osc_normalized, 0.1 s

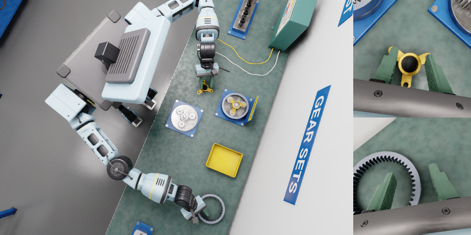R 841 -286 908, 71 -20 -67, -25 -97 2, 53. L 449 263 925, 41 -42 -81, -71 -71 1, 42. Base. Camera 573 -127 2103, -12 13 -98, 78 63 -1

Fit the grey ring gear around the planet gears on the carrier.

[0.002, -0.003, -0.048, 0.000, 0.000, 0.000, 0.27, 0.000, 0.000, 0.000, 0.000, 0.000, 0.000, 0.23, 0.000, 0.000, 0.000]
